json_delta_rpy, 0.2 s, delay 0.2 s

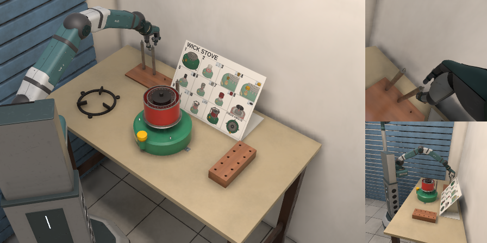R 599 -503 184, 3 -2 -100, 71 -70 3, 16, tips 15 25 124, 16 68 125, 7 44 74. Base. Camera -1178 -327 1427, 70 -13 -70, -18 -98 0

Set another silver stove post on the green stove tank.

{"arm": {"position": {"x": 0.5, "y": 0.2, "z": -2.8}, "grip": 0.17}}
